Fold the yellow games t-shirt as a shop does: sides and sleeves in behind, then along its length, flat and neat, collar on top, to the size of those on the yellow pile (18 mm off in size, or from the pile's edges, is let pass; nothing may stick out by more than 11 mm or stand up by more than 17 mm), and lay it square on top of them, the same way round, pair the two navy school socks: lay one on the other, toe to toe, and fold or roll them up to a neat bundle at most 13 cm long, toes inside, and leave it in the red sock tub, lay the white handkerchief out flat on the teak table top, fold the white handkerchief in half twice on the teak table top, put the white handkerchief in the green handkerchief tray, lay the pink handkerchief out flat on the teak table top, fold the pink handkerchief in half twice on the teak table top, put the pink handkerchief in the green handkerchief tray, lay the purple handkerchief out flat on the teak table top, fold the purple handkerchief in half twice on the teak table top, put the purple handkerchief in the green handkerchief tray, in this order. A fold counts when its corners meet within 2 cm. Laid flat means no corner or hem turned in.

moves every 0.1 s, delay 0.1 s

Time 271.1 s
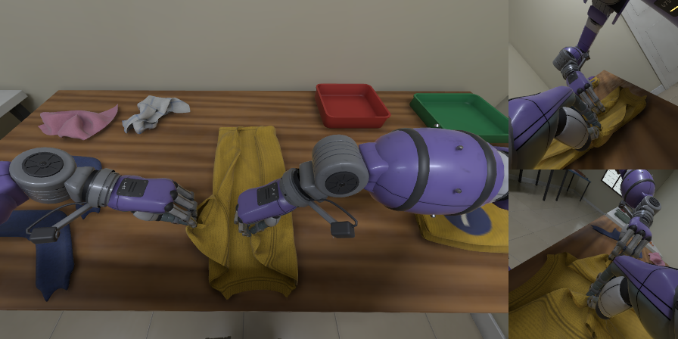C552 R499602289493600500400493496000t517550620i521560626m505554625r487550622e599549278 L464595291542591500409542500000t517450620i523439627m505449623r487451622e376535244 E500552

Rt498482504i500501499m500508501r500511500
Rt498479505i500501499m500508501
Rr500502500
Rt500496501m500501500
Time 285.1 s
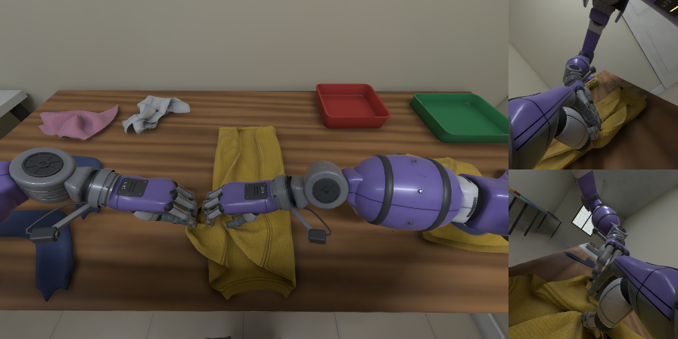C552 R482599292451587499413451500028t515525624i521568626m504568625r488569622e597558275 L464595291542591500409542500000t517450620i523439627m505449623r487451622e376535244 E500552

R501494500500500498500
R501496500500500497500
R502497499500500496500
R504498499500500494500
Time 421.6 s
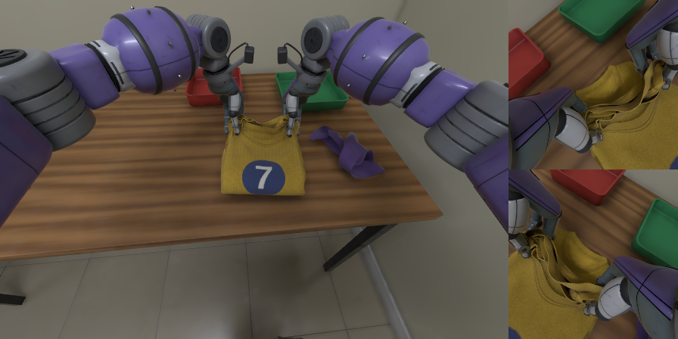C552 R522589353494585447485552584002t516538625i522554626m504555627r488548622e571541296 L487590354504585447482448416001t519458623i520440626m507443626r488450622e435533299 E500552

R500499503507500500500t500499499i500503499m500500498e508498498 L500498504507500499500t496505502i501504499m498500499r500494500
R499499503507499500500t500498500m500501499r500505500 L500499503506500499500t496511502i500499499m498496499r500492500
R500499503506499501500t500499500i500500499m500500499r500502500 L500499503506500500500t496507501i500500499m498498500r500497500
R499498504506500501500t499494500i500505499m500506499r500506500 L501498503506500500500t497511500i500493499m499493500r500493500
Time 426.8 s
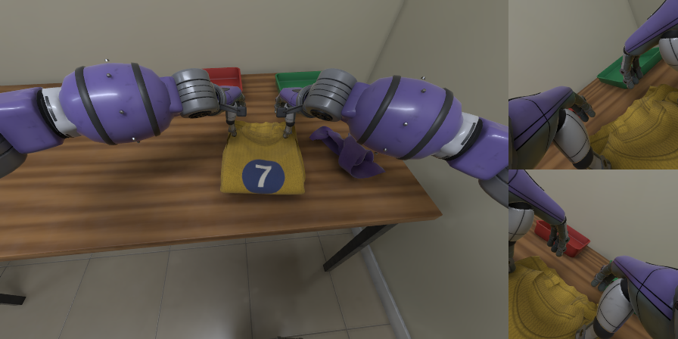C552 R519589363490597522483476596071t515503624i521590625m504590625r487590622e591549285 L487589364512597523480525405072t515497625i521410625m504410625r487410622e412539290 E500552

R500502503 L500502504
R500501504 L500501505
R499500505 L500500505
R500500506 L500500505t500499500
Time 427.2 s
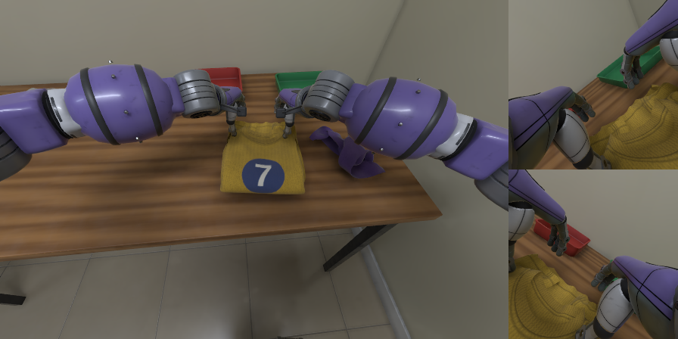C552 R519590364490597522483476596072t515503624i521590625m504590625r487590622e590550285 L487590366512597523480525405072t515497625i521410625m504410625r487410622e413540291 E500552

R500500506 L500500506
R500500506 L500500507
R501500507 L500500507
R501500508 L501500507e504496503
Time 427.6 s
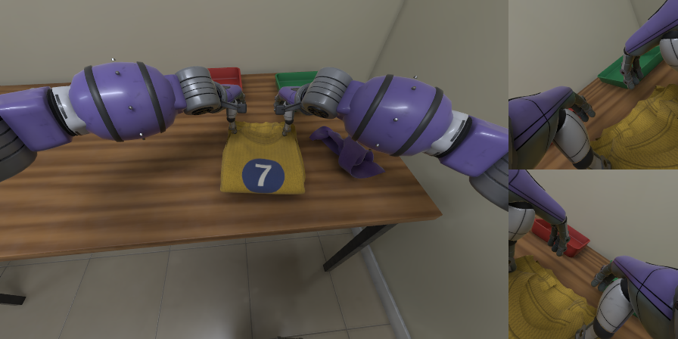C552 R519590367490597522483476596072t515503624i521590625m504590625r487590622e588550286 L487590369511597523480525405072t515497625i521410625m504410625r487410622e414540291 E500552

R501500508 L501500507
L500499505
R500499502t500501500 L500500502
hold
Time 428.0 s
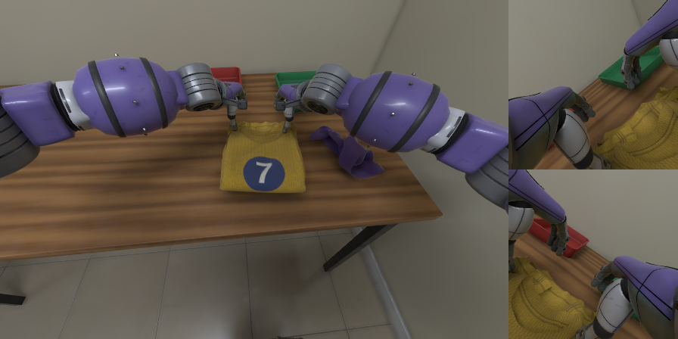C552 R519590369490597522483476596072t515503624i521590625m504590625r487590622e587549287 L487590371512597523480525405072t515497625i521410625m504410625r487410622e416538292 E500552

hold
hold
R500496500497500500500t500501500r500499500 L500496500497500501500r500501500
R500492500494500500500r500498500 L500492500494499501500t500498500i500501500m500501500
R500490500493499500500t500506500i500497500m500498500r500494500 L501490501492499500500t500495500i500503500m500502500r500506500
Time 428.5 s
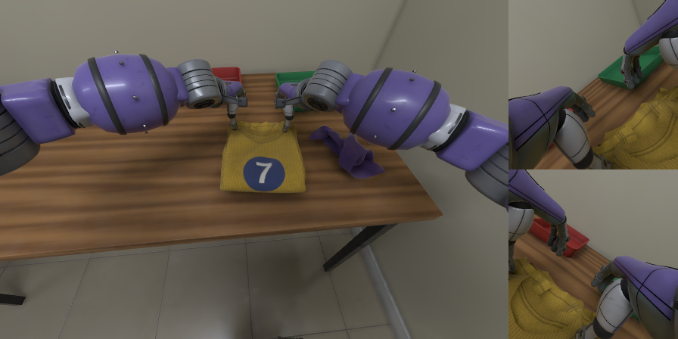C552 R519588369490597520483479596072t515503624i521590625m504590625r487590622e587549287 L487589371511597520480522405071t515497625i521410625m504410625r487410622e416538293 E500552

R500491500492499499500t500502500i500498500r500499500 L501490500491499500500t500499500i500502500r500502500
R501491499491499499500t500506500i500497500m500498500r500496500 L501491499491499501500t500495500i500503500m500502500r500504500
R501493498490499500500t500514500i499492500m500495500r500496500e495487506 L501492498490499501500t500487500i500507500m500505500r500504500
R501495498489500500500t500502500i500499500m500499500r500499500 L501494498489499501500t500498500i500502500m500501500r500501500
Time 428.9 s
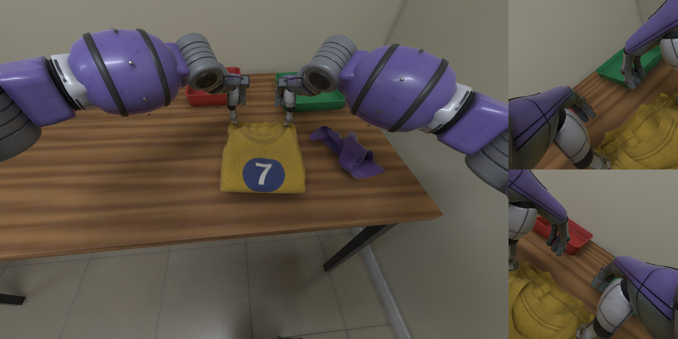C552 R520585369490599507482491598064t515508624i521587625m504588625r487586622e585544290 L487585370510599508482509402064t515492625i521413625m504412625r487414622e419533294 E500552

R501496499488500499500t500509500i500494500m500495500r500499500 L500496497488500501500t500490499i500507500m500505500r500501500
R501499498487500499500t500496500i500501500m500498500 L498500494487500501500t500504500i499500500m500502500
R501501496486500499500t500499500i500498500m500497500r500497500 L496501491486500500500t500501500i500502500r500503500
R502503495486500499500i500499500m500497500 L495503490486500500500m500502500
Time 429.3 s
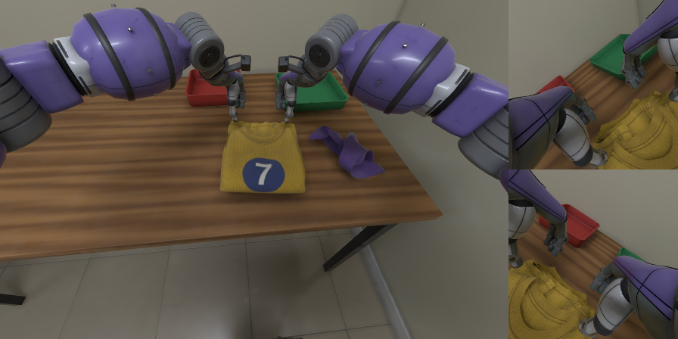C552 R520584367491599489482509598054t515514625i521582626m504584626r487584622e581540293 L487584367509599489482491402053t515486624i521419626m504417625r487416622e423531296 E500552

R502503495487500500500t500501500i500497500 L496504491486500501500t500498500i500503500m500503500
R501504496487501500500t500504500i500498500m500499500r500497500 L498505492487499501500t500496500m500501500r500503500e511497504
R501505497488501499500t501515498i500493499m500496499r500496500 L499505495488499501500t501485498i500508499m500504499r500504500
R500505498489500499500t500501500i500499500m500499500r500497500 L499504497490500501500t500499500i500501500m500501500
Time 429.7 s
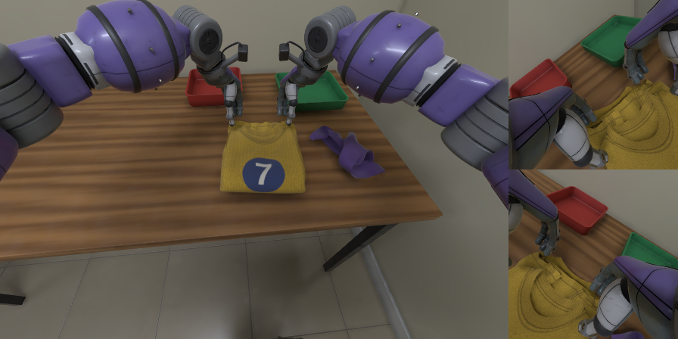C552 R521585364491595470483528594050t515515625i521580626m504581626r487580622e575539295 L486585363508595470483472406050t515485625i521421625m504419625r487420622e427530297 E500552

R501504499491500499500t500510498i500492499m500495499r500497500 L500505498491500501500t500490498i500507499m500505499r500503500
R501504499493500499500t499495500i500500501m500497500 L501505499492500501500t499505500i500499500m500503500
R500504499493500499500t500498500i500499500m500498500r500498500 L502504499493500501500t500502500i500501500m500502500r500502500
R500504500494500499500m500499500 L501504500494499501500i500498501m500502501
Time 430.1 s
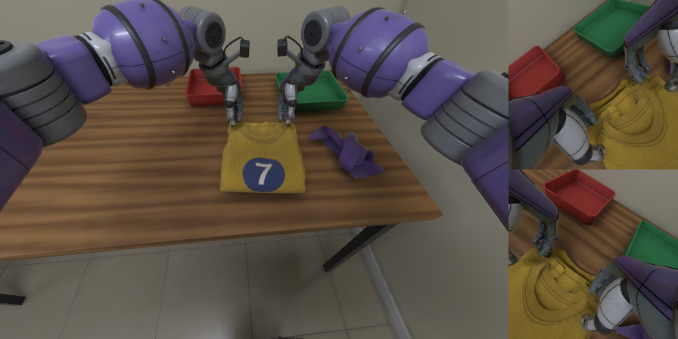C552 R521587363492590458483541590039t515521624i521575625m504576625r487577622e569538298 L486587362507590457483459410039t515479624i521426625m504423625r487423622e433531299 E500552

R499504500495501499500 L501504500495499501500
R500503500497500499500m500499500 L501502500497500500500m500501500
L500501500
R500500500
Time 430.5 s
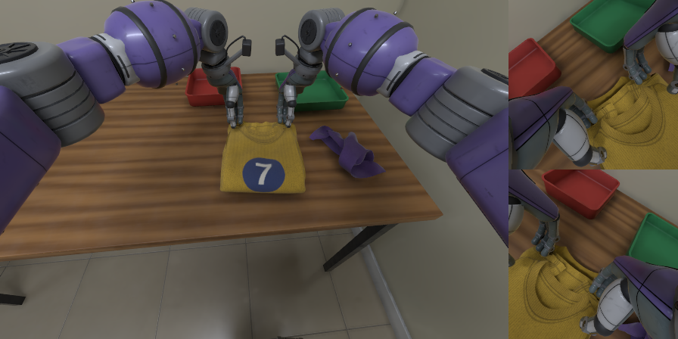C552 R521588363493587452484547587042t515519624i521575625m504576625r487576622e564538299 L486588362507587452484453413042t515481624i521424626m504425625r487424622e438532300 E500552

hold
hold
hold
R500497500 L500497500
R500494501 L500494501
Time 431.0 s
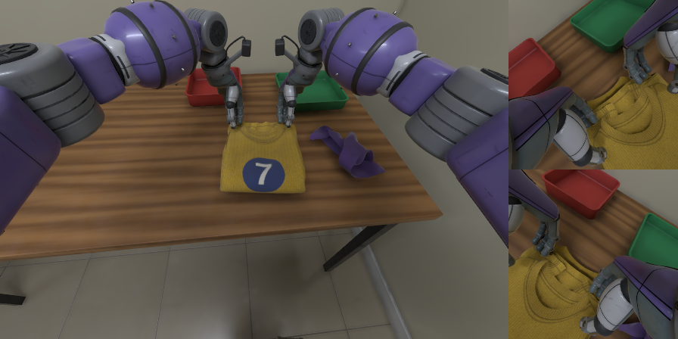C552 R521588363493587452483547587042t515519624i521575625m504576625r487576622e564538299 L486588361507587452484454413042t515481624i521424626m504425625r487424622e438532300 E500552

R500493501 L500493501
R500495500 L500495500
R500497500 L500496500
R500498500499501500500 L500497500499500500500
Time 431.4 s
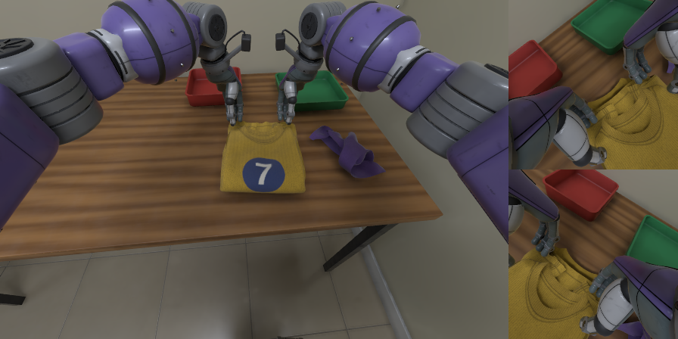C552 R521586363493587452483546587042t515519624i521575625m504576625r487576622e564537299 L486586362507587452484454413042t515481624i521424626m504425625r487424622e438531300 E500552

R501498498499502500500 L499498499499499501500
R502499497499503500500 L498499497499498501500
R504500495499504500500 L497500495499498500500
R503500495499504500500 L497500495499498500500
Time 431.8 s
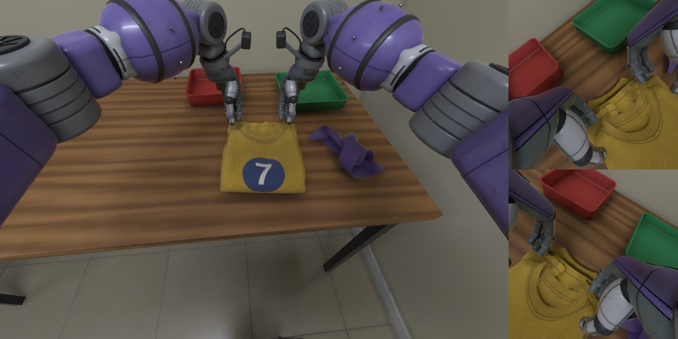C552 R521585362492587451486548587042t515519624i521575625m504576625r487576622e565536299 L485585361507587451486452413042t515481624i521424626m504425625r487424622e438530300 E500552

R503501496499503500500 L498501496
R501502498499502500500 L499501498499499500500
R500505499 L500504499
R500508500 L500507500
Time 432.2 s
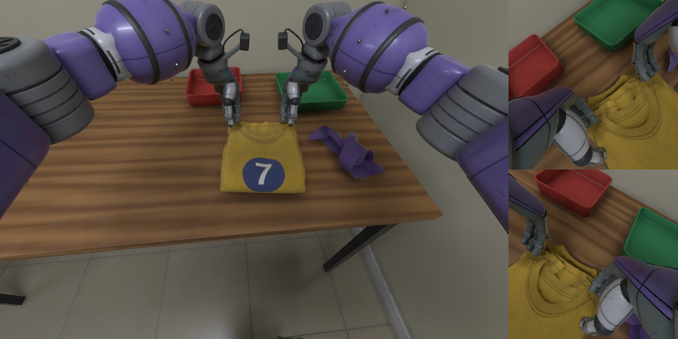C552 R522586361490586450490549587042t515519624i521575625m504576625r487576622e567537298 L485585359508586450488451414042t515481624i521424626m504425625r487424622e435530300 E500552

R500510500e501501499 L500509500
R500510500 L500509500
R500506500 L500507499
R500505499t500501500i500499500m500499500r500499500 L500505499i500501499r500502500
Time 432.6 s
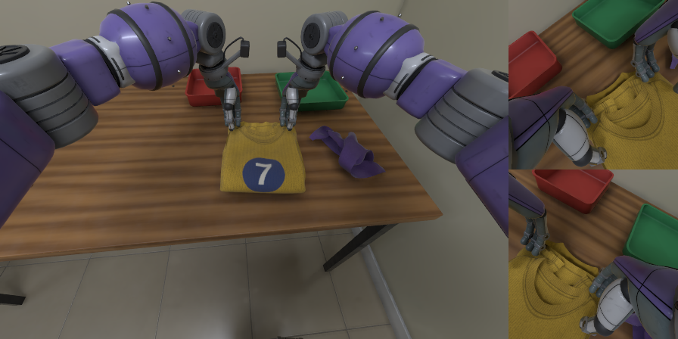C552 R522590360490586450490549587042t515519624i521575625m504576625r487576622e567538298 L485589359508586450488451414042t515481624i521424626m504425625r487424622e436532300 E500552

R500503499t500505500i500497500r500495500 Lt500496500i500504499m500501500r500506500
R500502498t500501500i500498500m500499500r500498500 L500501499t500499500i500502500m500502500r500502500
R500501497t500505500i500497500m500499500r500495500 L500500497t500495500i500503500r500504500
R500500496t501512498i500493499m500496500r500496500 L500500496t501488498i500507499m500504499r500503500
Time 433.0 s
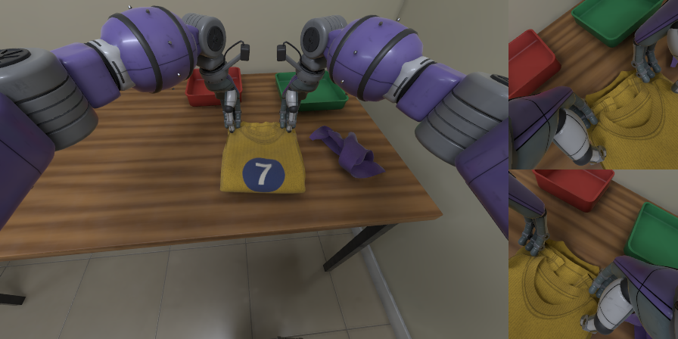C552 R522591360490586450490549587037t515521624i521573625m504574625r487573622e568539298 L485590359508586450488451414038t515479624i521427625m504426625r487428622e435533300 E500552

R500500494t500499500i500499500m500500501r500499500 L500500495t500498500i500501500m500501500r500502500
R500501493t500504500i500497500m500498500r500497500 L500501494t500494499i500504500m500503500r500503500
R500501493t499494501i500503500r500502500 L501501493t499506501i500497501m500500501r500498500
R500501493i500501500 L501500493
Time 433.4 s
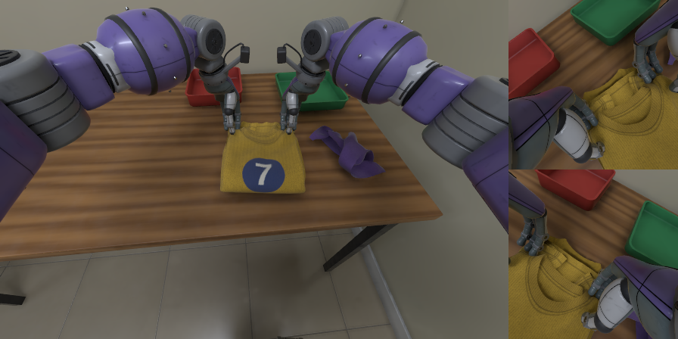C552 R522591357490586451490549587030t516526624i521569625m504572625r487569622e570539297 L485590356508586450488451414028t516473623i521431625m504429625r487431622e433533299 E500552

L500500495
hold
Rm499499500
Rm499499501
R500500499
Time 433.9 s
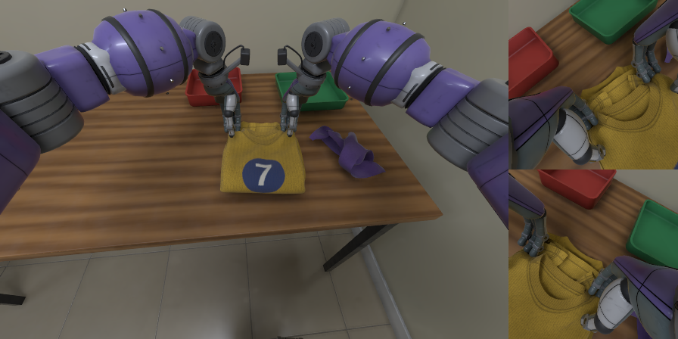C552 R522591356490586450490549587034t515522624i521571625m504571625r487572622e572540296 L485590355508586450488451414034t515478624i521429626m504428626r487428622e431533299 E500552

hold
R500501499503500500500 L500500499503500500500e494496499
R500501498507500500500 L500501498507500500500e486495496
R501501497510500500500 L499501497510500499500
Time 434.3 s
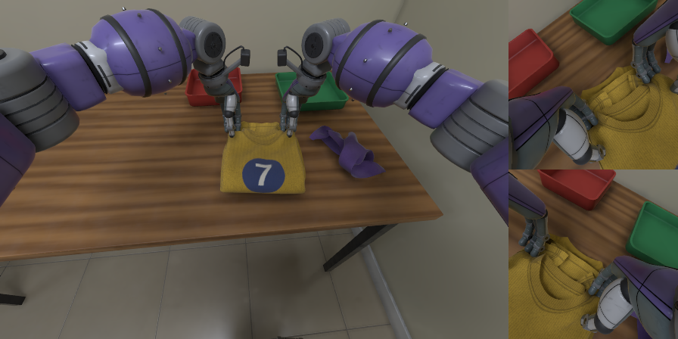C552 R522591356490588453490546588033t515522624i521571625m503570626r487572622e573540296 L485590354508588453488454412034t515478624i521429626m504428626r487428622e430532298 E500552

R501501496511500501500m501501500 L499501497511500499500
R500502496511500501500 L500502497511501499500
R500502497511500501500 L500502497511501499500
R500502497511500501500 L499502496511500499500
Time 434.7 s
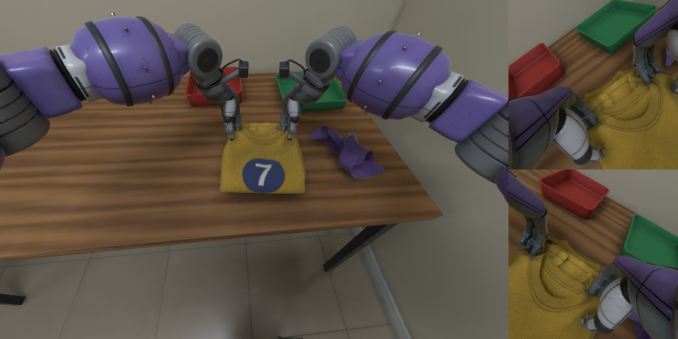C552 R522592355489594468490531595034t515522624i521571625m504571625r487572622e581542292 L485591354509594468486469406034t515478624i521429626m504428626r487428622e422532296 E500552

R500502497511500500500 L500502496511500499500
R500503497511500500500 L500502497511500499500
R500503497511500501500i500501500m499500500r500499500 L500502497511500499500i500501500m500501500r500501500
R501502498509500501500t500505500i500498500m500499500r500495500 L500502498509501499500t500495499i500503499m500502499r500505500
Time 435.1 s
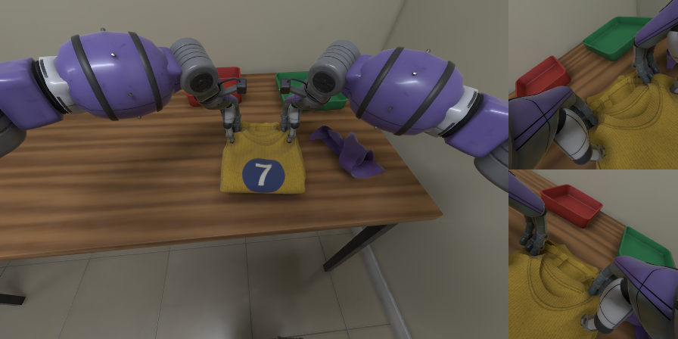C552 R522593354489598485489514598033t515522624i521571625m504570625r487572622e587544289 L485592353510598484486485402034t515478624i521429626m504428626r487428622e416533293 E500552

R500502499505500500500t501515497i500493499m500496499r500494500 L500501500506501499500t501486497i500508498m500504498r500506500
R500501501502500500500t503529491i499484496m500491497 L500501502t503473492i500515496m500508497
R500501502t505539482i499477492m500486495r500496500 Lt504463484i499521493m500512496
R500500503t504532483i499480492m500487496r500496500 L501500502t504468484i499520493m500512497r500503500
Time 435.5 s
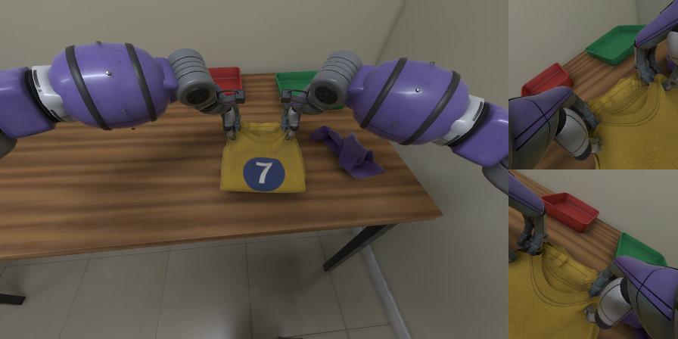C552 R522593354488599491489507599007t517541620i520561623m504564623r487566622e590546287 L485592353511599491485493401007t517459619i521440623m504434623r487434622e413534291 E500552

R499500503t503523488i500483494r500496500 L501500503t503478489i499516494m500509498r500504500
R500500503t503524487i500481493m501491498r500496500 Lt503479488i500519493m500507499r500505500
R500500503t503525486i500480492m501491497r500496500 L500500502t503479488i500520492m500507498r500505500
Rt503527484i499478491m501489496r500495500e500496501 L500500503t504477486i499523491m500508498r500505500
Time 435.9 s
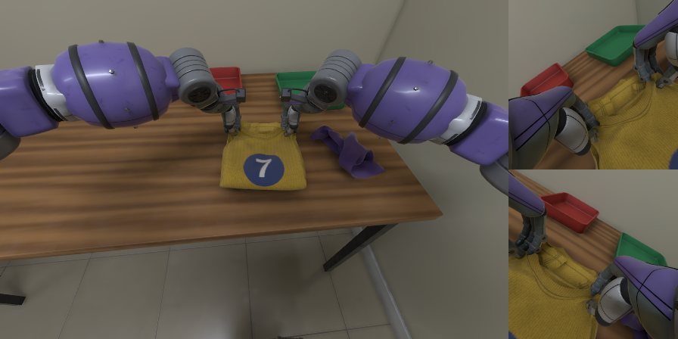C552 R522593356488599491489508599001t517544620i521560624m504560624r487561622e589546287 L485592354511599491485493401000t517452618i522440624m504443622r487439622e414534292 E500552

R499500502t503528484i498478491m500488496 L501500503t503476486m501507498r500504500
R500500503t503528483i497478491r500497500 L501500502t503475485i497524490m501507498r500504500
Rt504528483i497477490m500489495r500497500 L500500502t503474484i496525489m501507498r500504500
R500500502t506529483 Lt503473483m500507497
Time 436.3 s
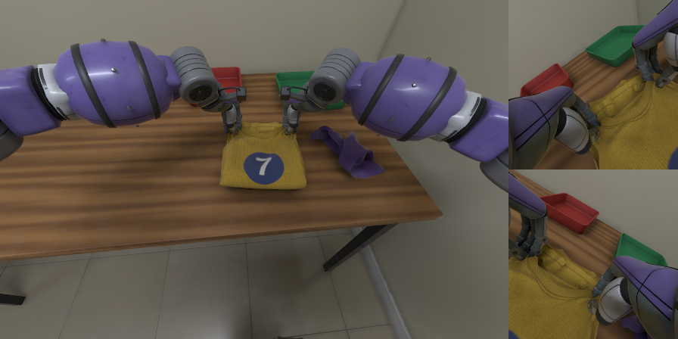C552 R522593357488599491489507599000t514545620i516560624m503557624r487557622e589544288 L485592355511599491485493401000t517452619i521441625m505447622r487444622e414534292 E500552

Ri502475489m502489495r500498500 L500500501i499527488m500507497r500502500
Rt505529482m501489495r500498500 Lt504472483m500507497r500502500
Rt504530482m501488495 Lm501508497
Ri497475489r500498500 Lt504471482i498528487r500502500
Ri497474488
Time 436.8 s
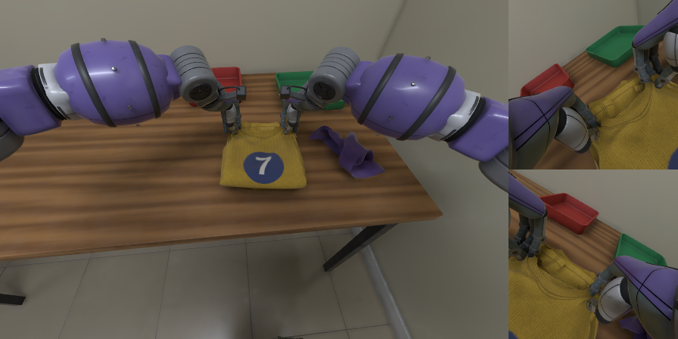C552 R522593357488599491489507599000t516546620i522559625m503556624r487554622e588544288 L485592356511599491485493401000t517452620i521441626m505447623r487448622e415534292 E500552

Rt505531481m501487494r500498499 Lt504470481m500509495
Ri498473487
Li497529486r500501500
Rt505532480r500499500
hold
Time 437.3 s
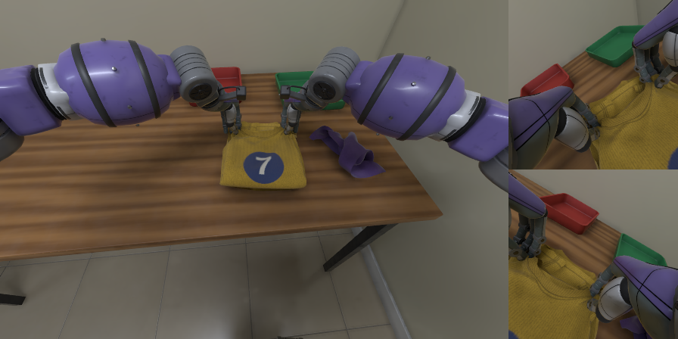C552 R522593357488599491489507599000t515547621i521560626m502555625r487552621e588544288 L485592356511599491485493401000t518452620i522441626m504448623r487450622e415534292 E500552

Ri499472487m503487494
Rr500499500
R501499500 L500499500
R501497500r500499500 L500496500
R500495501t505533479i498472486m501486493 L500493501
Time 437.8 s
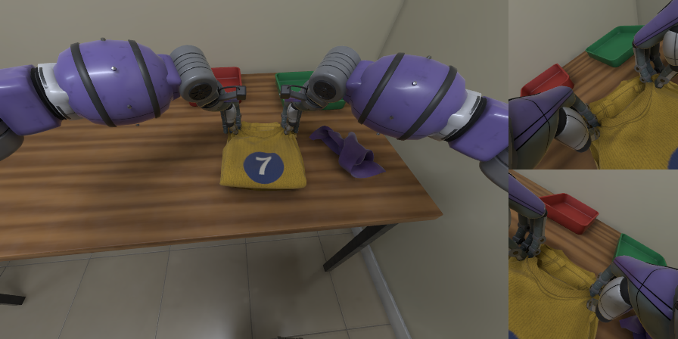C552 R522592357488599491489508599000t516546621i521559626m504555625r487551622e588544288 L485592356511599491485493401000t518452620i522441626m504448623r487450622e414534292 E500552

R499493501 L500493501
R499493502i498471486 L500493502m501509496e501493501
R500494503r500499500 L500495502
R500496504 L500496504t504470480m500509495
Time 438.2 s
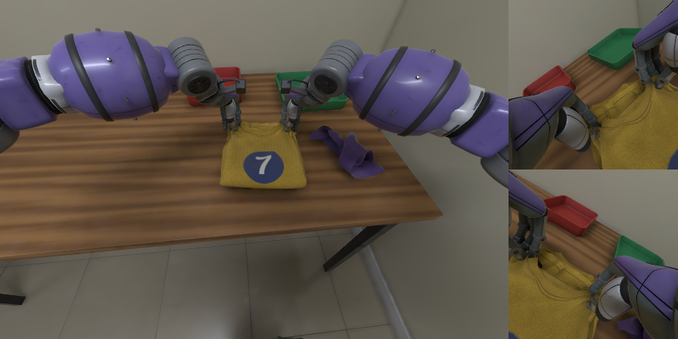C552 R522590357488599491489507599000t516547621i522560626m501553625r487550621e588543288 L485589356511599491485493401000t518452620i522441626m505448624r487450622e415532292 E500552

R500497505 L500497506
R500498506 L500497507
R500499507 L501499506t504469480m501509495
R500499505 L501500505i497530486r500501500
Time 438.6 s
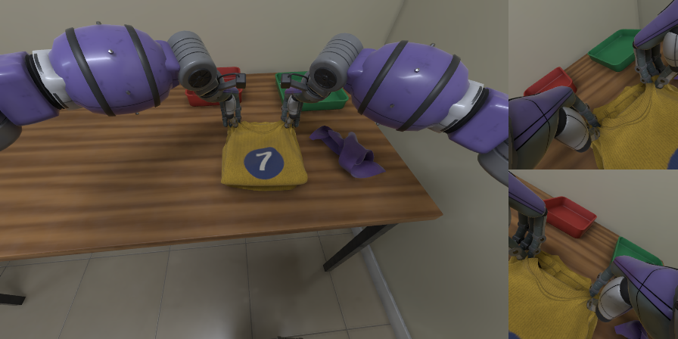C552 R522589360488599491489508599000t516546621i521559626m501553625r487549621e587543289 L485588358511599491485493401000t517452620i522441626m504449623r487450622e416531293 E500552

hold
R501500501501500500500
Li497531485
L499500500t504468479m500509495
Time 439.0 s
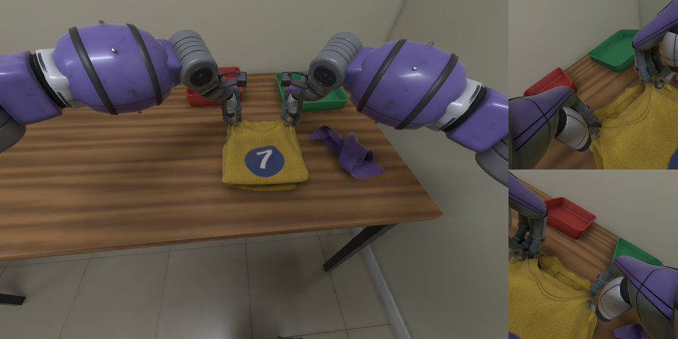C552 R522588361488599492489507599000t516546621i521559626m501553625r487549621e587543289 L486588359511599491485493401000t518452621i522441627m504449623r487451622e417531293 E500552

hold
Lm501509495
Lr500501500
R499500501 L500500501
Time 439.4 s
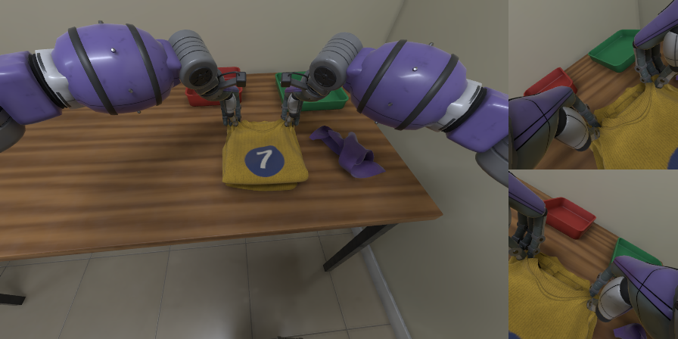C552 R522588361488599492489507599000t516546621i521559626m501553625r487549621e587543289 L485588359511599491485493401000t517452621i521440627m504450623r487451622e416531293 E500552

R499501503 L501501504m501509495
R498501506 L502501506
R498502508t506534479 L502502508
R498501508 L502502508
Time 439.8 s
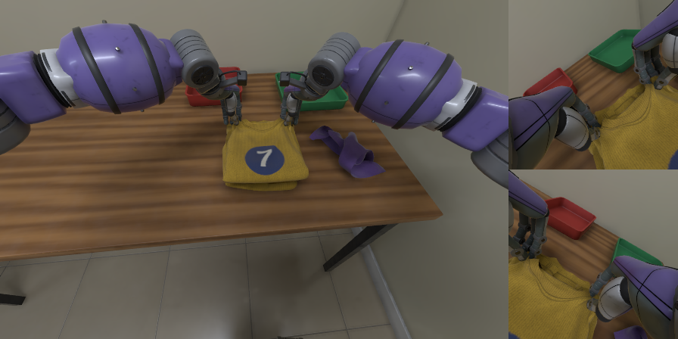C552 R522589362488599492489507599000t516546621i521559626m501553625r487549621e586543290 L486588361511599491485493401000t518452621i522441627m505449623r487451622e417532294 E500552

R497501507i498470486 L501502508
R498501507t505531480i498471487 L501501508501500500500t503470481i497530486m500508496r500499500
R499499507502500500500t503518490i499481492m503494496r500504500 L501499507503500500500t501483491i498520491m499502498r500495500
R500497506504499500500t500497500i499494497m503503499r500509500 L501497506504499500500t498504501i499506497m499494501r500492500
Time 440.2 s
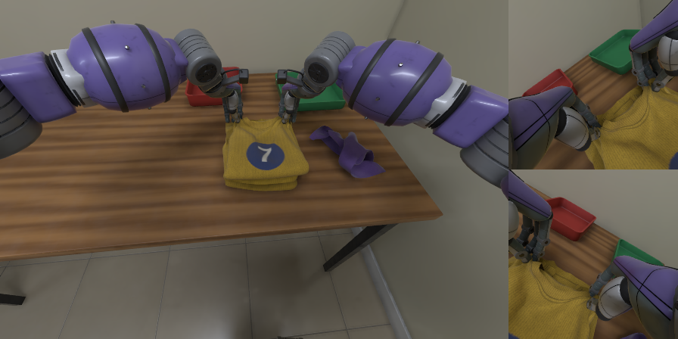C552 R521589365488599492489507599000t516547622i521560626m501553625r487549621e583543291 L486589365511599492485493401000t518452621i522441627m505449624r487451622e420532295 E500552

R499498504505499500500t499487503i499501499m502507500 L501498504505499500500t497515504i499499499m499490502r500492500
R499500503505500500500i499499499m501505500r500506500 L501499503505500500500i499501499m500492502r500493500
R500501503505500499500t499486502i500504500m501507501r500507500 L500500503504500500500t498517503i499495500m500491501r500492500
R500500503504500499500t500492501m500504501r500505500 L500500503504500500500t499506500i500497500m500497500r500495500
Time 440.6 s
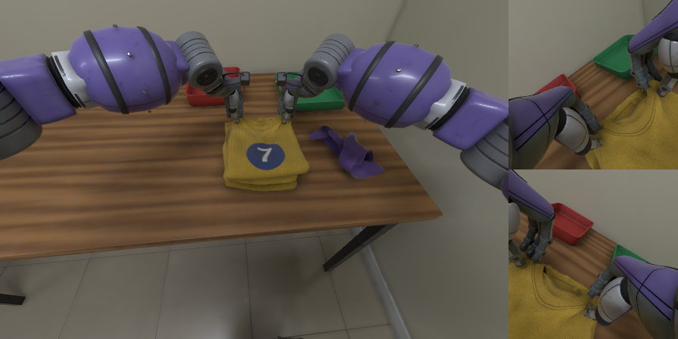C552 R521589368489599499488500599010t515534624i521560625m504560625r487559621e583543291 L487588367511599498486500401010t515465625i521441625m504440625r487441622e420533295 E500552

R499500503504500500500t500494500i500506500m500506500r500507500 L501500503505500501500t500506500i500494500m500494500r500493500
R499500503505500500500t500499500i500503500m500502500r500503500 L501500503505500500500t500500499i500498500m500499500r500497500
R500500503505500500500t500497500i500506500m500505500r500506500 L501500503505500500500t500505500i500494500m500495500r500494500
R500500504505500500500t500498500i500503500m500503500r500503500 L500501504505500500500t500502500i500497500m500497500r500497500
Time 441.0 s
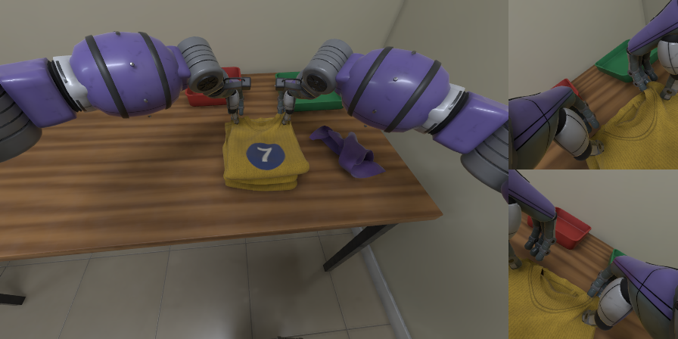C552 R520589369489599506488493599022t515528625i521565625m504565625r487566621e584544290 L487588368511599505486507401021t515471624i521436625m504435625r487434622e419533294 E500552

R500500506505500500500t500495500i500506500m500506500r500506500 L500501505505500500500t500506500i500494500m500494500r500494500e500499500
R500500507505500500500t500498500i500502500m500502500r500502500 L500501507505500500500t500503500i500497500m500497500r500498500
R499500509506500500500t500494500i500505500m500505500r500505500 L500500509506500500500t501506500i500494500m500494500r500494500
R500500509506500499500t500497500i500502500m500502500r500502500 L501501509506500500500t501503500i500497500m500497500r500498500
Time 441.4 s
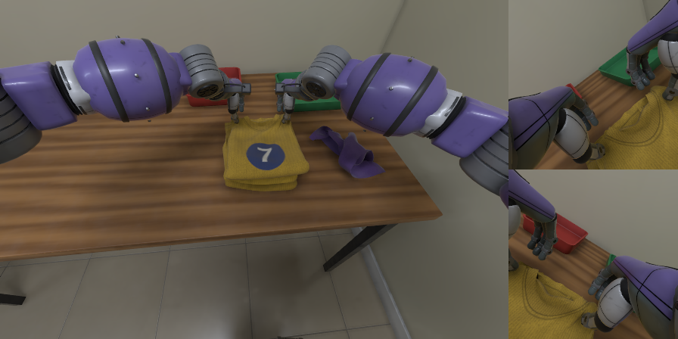C552 R520589372489599513488486598031t515524625i521570625m504570625r487571621e584546290 L487588371511599513486514402032t514476624i521430625m504430625r487429622e419534294 E500552

R500499510506500499500t500494500i500506500m500506500r500506500 L501500509506500500500t500506500i500494500m500494500r500494500
R500498509505501500500t500498500i500502500m500502500r500502500e498499501 L501499509505500500500t500503500i500497500m500498500r500497500
R499498508504501500500t501495500i500505500m500505500r500505500e497499502 L500498509504499500500t500505500i500496500m500496500r500495500
R499497507504500500500t501498500i500502500m500502500r500502500e498498502 L500497508504499500500t500503500
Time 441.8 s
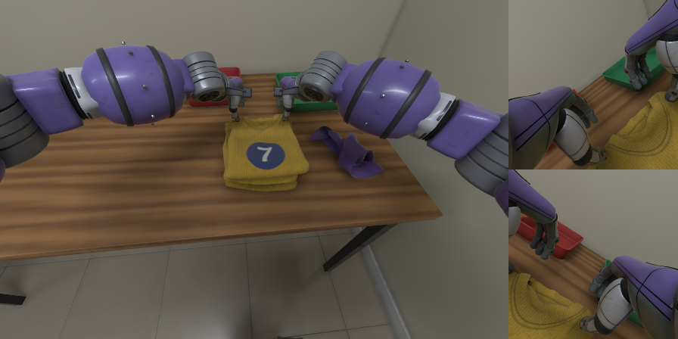C552 R520588376490597521489478597042t514518625i521575625m504575625r487576621e583547290 L487588375511597521486522403043t515482624i521424625m504424625r487424622e420536295 E500552

R500497507503500500500t500496500i500504500m500504500r500504500e498500501 L500497506503500500500t500503500i500497500m500497500r500497500
R501495507503500500500 L500495506503500500500t500503500i500497500m500497500r500497500
R500495506503500500500t500497500i500503500m500503500r500503500 L500494507503500501500
R500494505 L500495506
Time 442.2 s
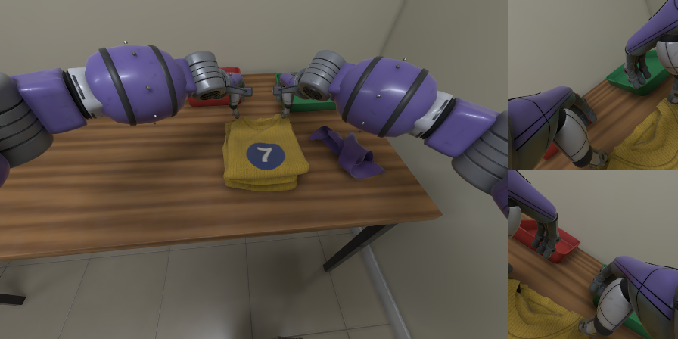C552 R520587379490596525489474596050t515515625i521579625m504579626r487580621e582546291 L487586378510596525486526405050t515486624i521421625m504421625r487420622e421536295 E500552

R500496503 L500497503501500500500
hold
L500500500
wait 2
R501496500 L500495500499501500500
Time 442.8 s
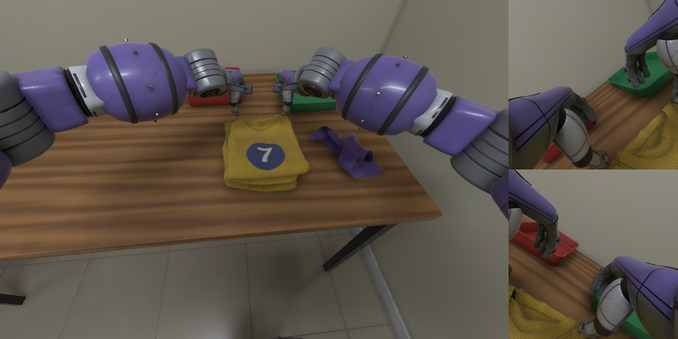C552 R520585381490596526489473596052t515513625i521580625m504581626r487581621e582546291 L487585380510596526486528405052t515486624i521420625m504420625r487419622e422536295 E500552

R502491500498499500500t500501500i500499500m500499500r500499500 L499490499498501500500r500501500
R503487498497497499500 L498487499497501500500
R504486496496497499500 L498487498496502500500t500499500i500501500m500501500
R504485494495498500500 L497485497495502500500
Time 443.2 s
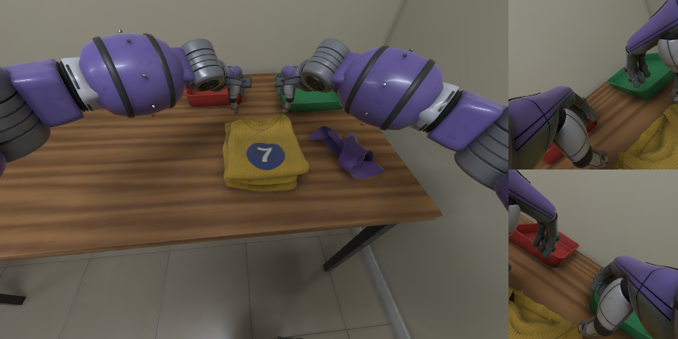C552 R521582380490597524487475596051t515514625i521580625m504580626r487580621e582544291 L487582379510597524485525404052t515487624i521420625m504420625r487420622e421533295 E500552

R504485491494498500500 L496484495494501500500
R504484487492499499500 L495484491492500501500
R504484483491500498500 L496484486490499502500e497482498
R504486480490501498500e505484500 L496486480490499502500e496483497
